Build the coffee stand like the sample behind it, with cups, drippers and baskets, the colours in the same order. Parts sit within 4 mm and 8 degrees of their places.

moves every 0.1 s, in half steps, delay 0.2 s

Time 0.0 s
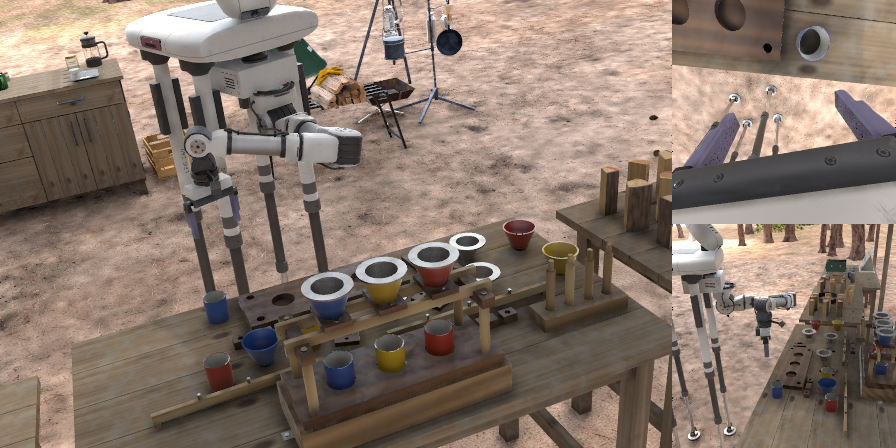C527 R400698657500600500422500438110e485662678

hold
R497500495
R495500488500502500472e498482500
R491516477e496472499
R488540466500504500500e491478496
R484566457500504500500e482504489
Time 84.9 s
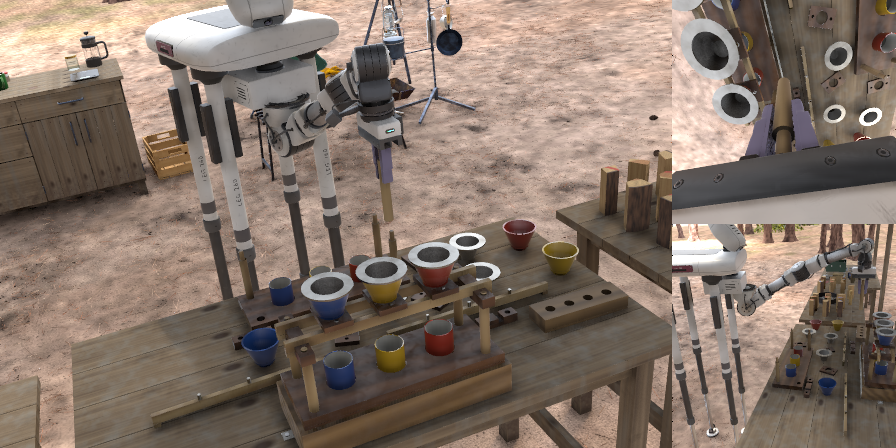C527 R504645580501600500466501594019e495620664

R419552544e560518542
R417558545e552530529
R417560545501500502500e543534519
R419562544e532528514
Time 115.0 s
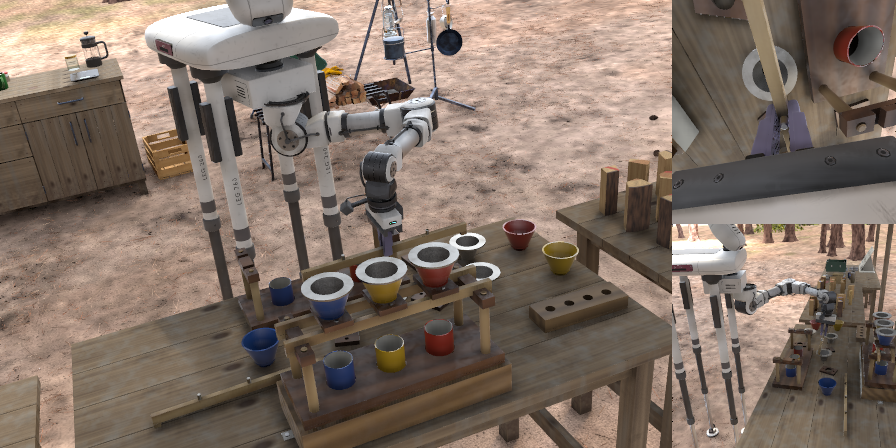C527 R499711632498599512466488593011e537656707

R398462538508498502500e489474470
R398466538507500504500e488478466
R406476537507500504500e485484461
R418486531507500504500e485488461
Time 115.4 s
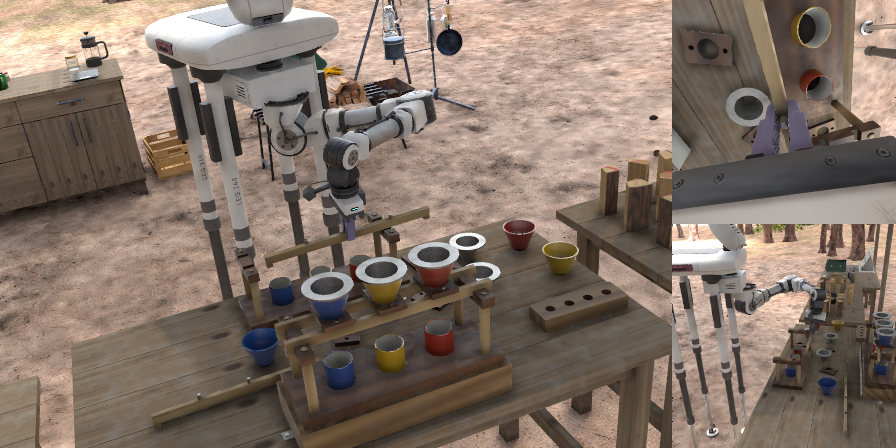C527 R478703641497599517466483592011e535650702

R435504523505500503500
R454520518504500501500
R477526509
R491522502
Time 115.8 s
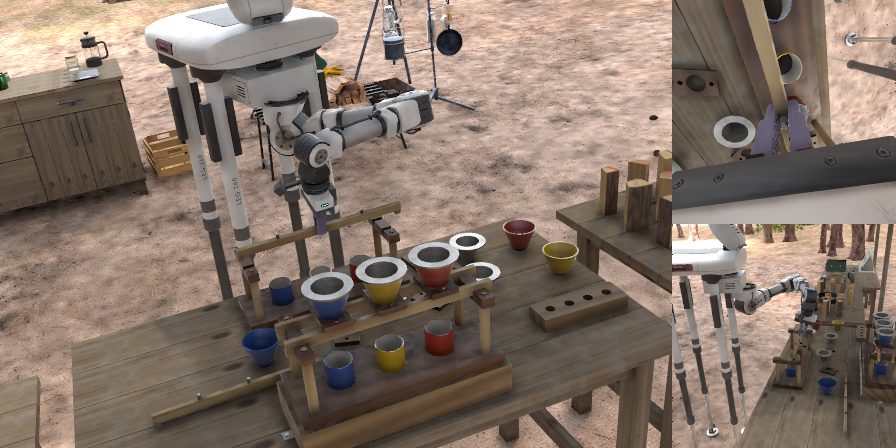C527 R464704646496598521466479592011e532649695

R498512500
R500504500
hold
hold
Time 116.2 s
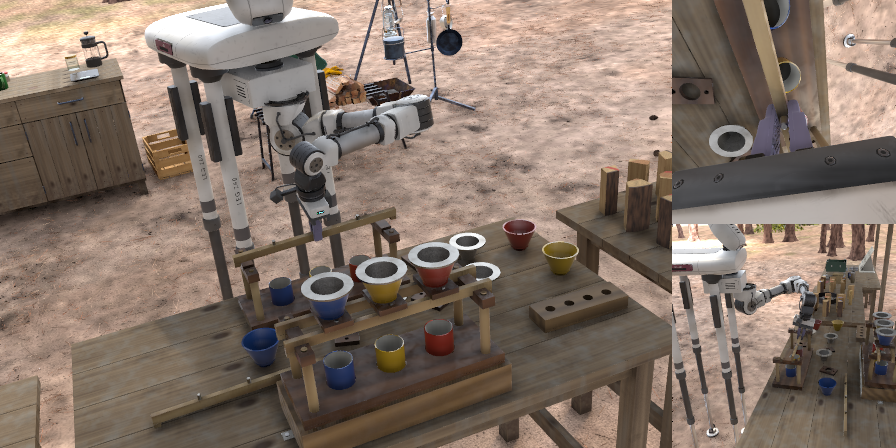C527 R463707646496598521466479592011e532651694

R502502499
R502506499501502502500
R502508499
R502508500
R500508500
R500508500
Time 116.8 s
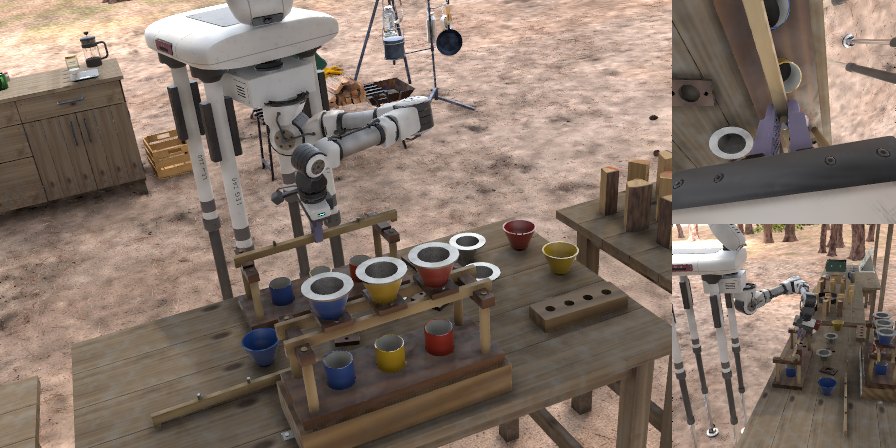C527 R463708646495597522467478592011e533653694

R502508500
R505508503
R505508503
R504508501500500502500
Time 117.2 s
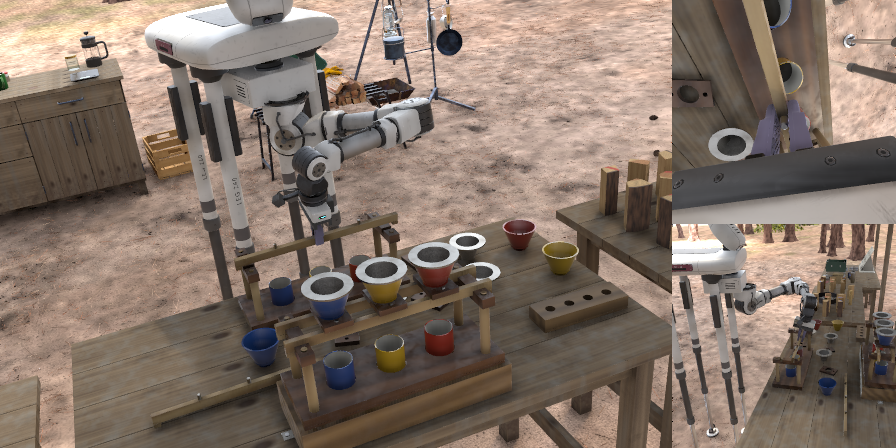C527 R463710646495597522467478592011e533654695

R502510500499500504500
R500510500
R498510500
R497506497498500500500e499496498
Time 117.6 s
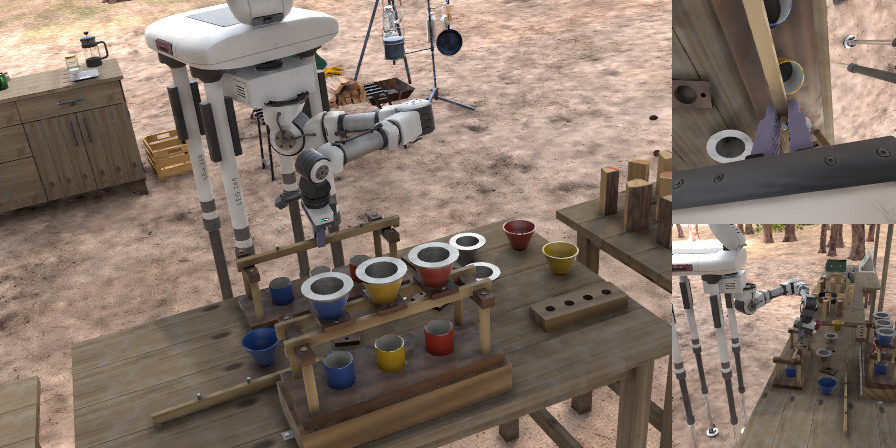C527 R464712647493597521467477592011e534656696

R499502496496500499500
R500502498492500498500
R500504500488500497500
R500504502486500497500
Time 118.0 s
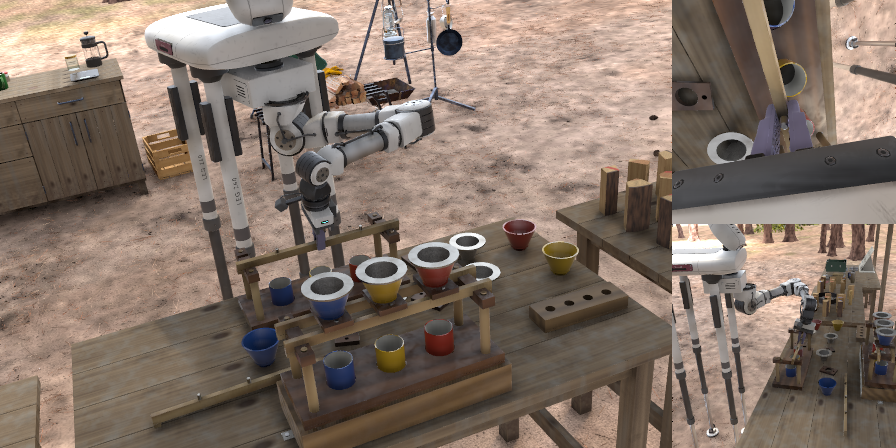C527 R464713646494598520467479592011e534655696

R500504500487500495500
R500506500487500495500
R500506500486500497500
R500506502486500497500
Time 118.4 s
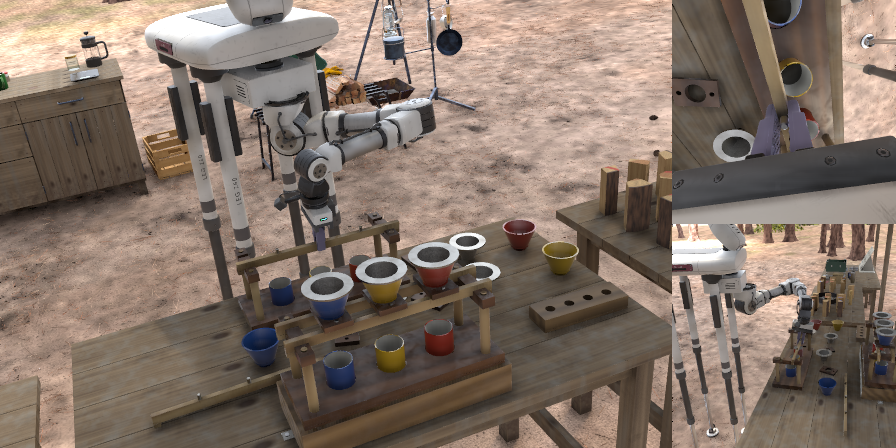C527 R464714646497599510467490594011e535655699

R500506500487500495500
hold
R500502500
R500502500500500502500
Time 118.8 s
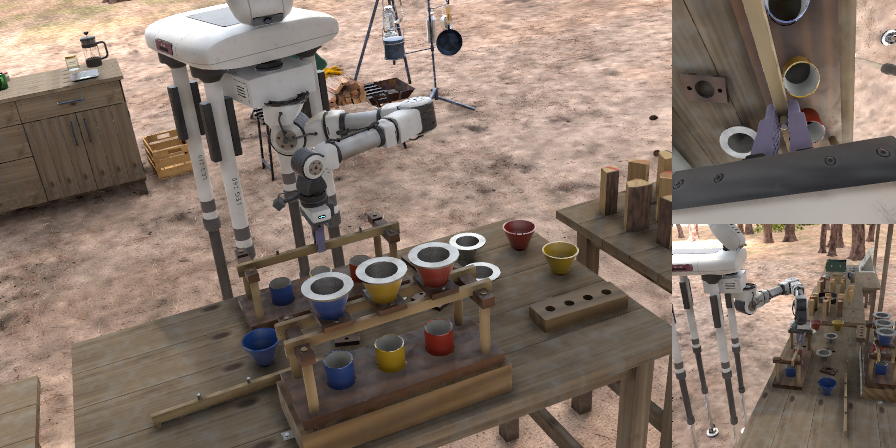C527 R464716646500600500467500594011e535655701

hold
R500500500500500500500
hold
hold
hold
R500500500500500500517
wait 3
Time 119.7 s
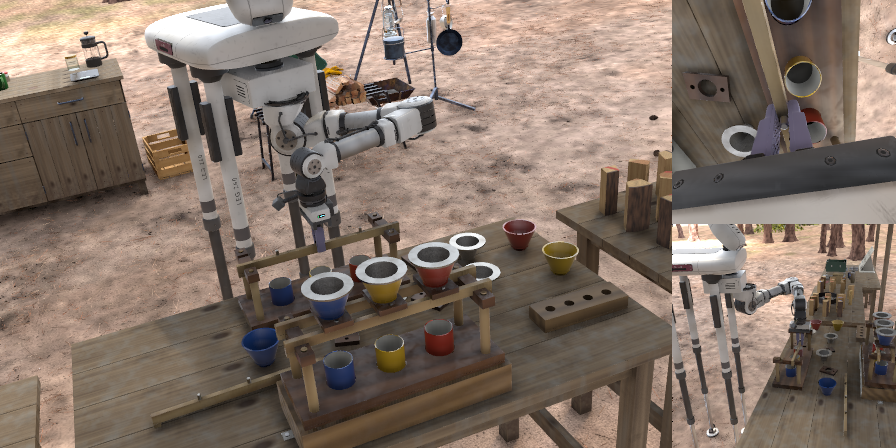C527 R464716646500600500467500594011e535655701

hold
hold
hold
R500492500
R500482500
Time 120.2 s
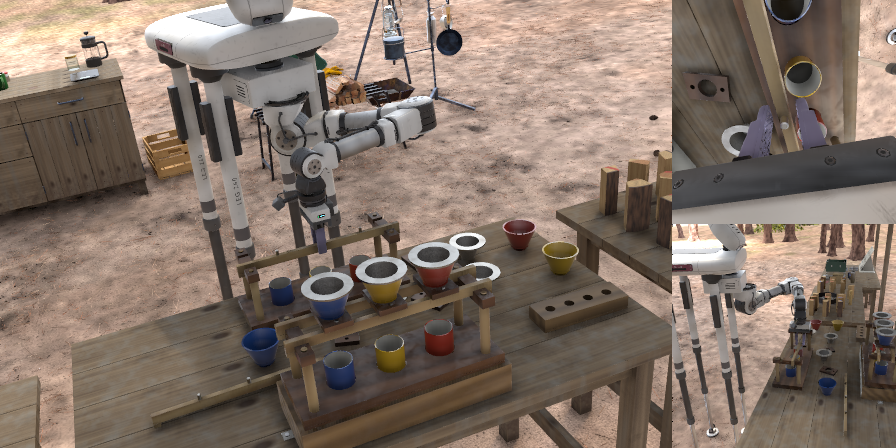C527 R464716646500600500467500594028e535655701

R500464498
R499448496
R489448479
R478460457500500500497e481472454
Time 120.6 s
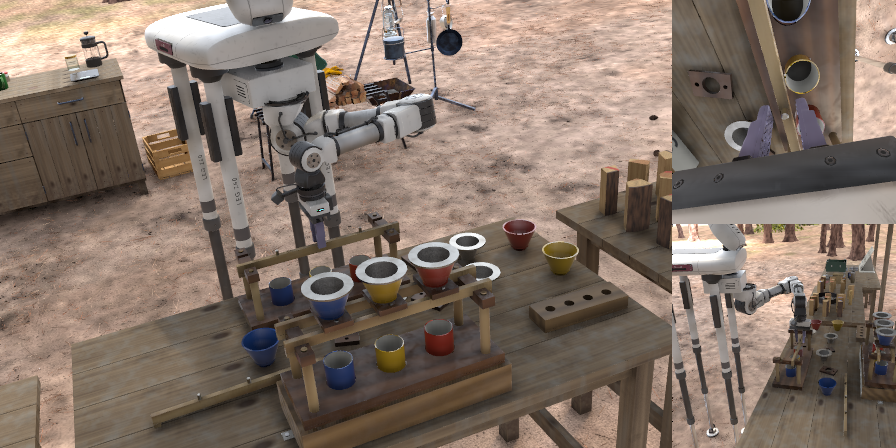C527 R464708646500600500467500594028e535652701

R465478432e470478429
R458494413e462490412
R453508406500498500500e457500409
R454516404e452508412
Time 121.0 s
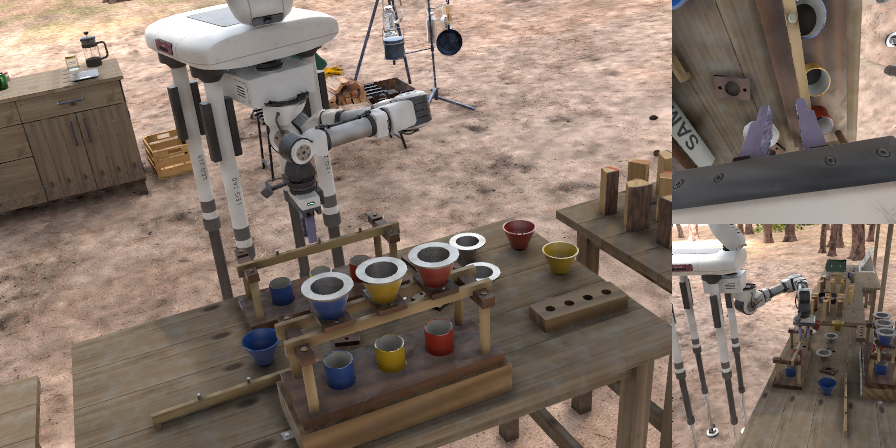C527 R457703633500600500467500594025e529648687

R454522404e448512417
R453526406e445512422
R453530406e440514425
R455534406e439518431
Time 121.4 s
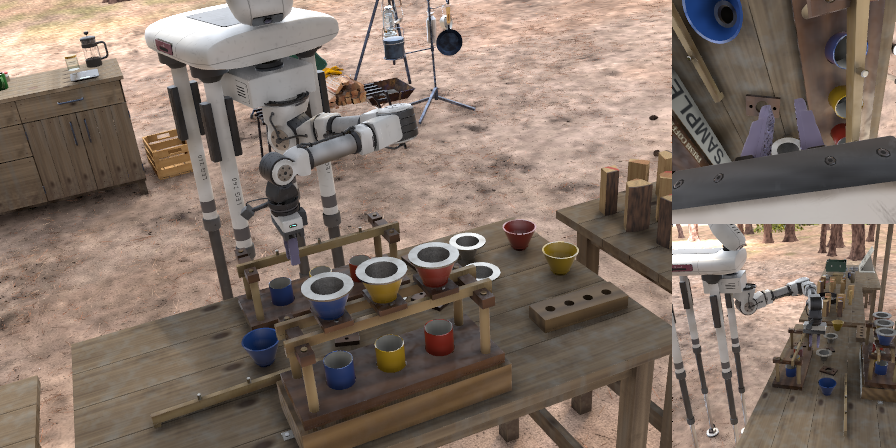C527 R447707612500600501466499594025e517649669

R455538408498498500500
R457540409
R456542411
R456546411e423526446
